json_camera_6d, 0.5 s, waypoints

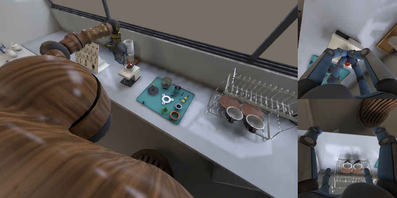R 574 259 248, 0 57 82, -30 -78 55, 195, tips 0 -110 179, 109 0 179, 0 109 179, -109 0 179. L -244 -350 925, 0 57 82, -68 -60 42, 12, tips 0 15 178, 16 0 178, 0 -16 178, -16 0 178. Base. Camera 1655, 0 -57 -82
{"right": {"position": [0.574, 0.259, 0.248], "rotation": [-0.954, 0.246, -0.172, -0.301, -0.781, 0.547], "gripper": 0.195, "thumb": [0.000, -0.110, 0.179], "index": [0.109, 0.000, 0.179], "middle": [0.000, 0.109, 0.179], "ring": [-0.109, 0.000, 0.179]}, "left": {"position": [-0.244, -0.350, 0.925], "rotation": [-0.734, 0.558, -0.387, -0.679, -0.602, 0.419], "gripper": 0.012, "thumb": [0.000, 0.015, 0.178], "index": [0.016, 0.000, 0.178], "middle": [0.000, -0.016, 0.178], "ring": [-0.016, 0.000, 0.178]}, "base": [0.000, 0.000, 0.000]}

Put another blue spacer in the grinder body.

{"right": {"position": [0.574, 0.260, 0.248], "rotation": [-0.954, 0.246, -0.172, -0.301, -0.782, 0.547], "gripper": 0.195, "thumb": [0.000, -0.110, 0.179], "index": [0.109, 0.000, 0.179], "middle": [0.000, 0.109, 0.179], "ring": [-0.109, 0.000, 0.179]}, "left": {"position": [-0.243, -0.343, 0.936], "rotation": [-0.734, 0.558, -0.387, -0.679, -0.602, 0.420], "gripper": 0.000, "thumb": [0.000, 0.007, 0.174], "index": [0.003, -0.003, 0.171], "middle": [-0.001, -0.003, 0.171], "ring": [-0.004, 0.001, 0.171]}, "base": [0.000, 0.000, 0.000]}
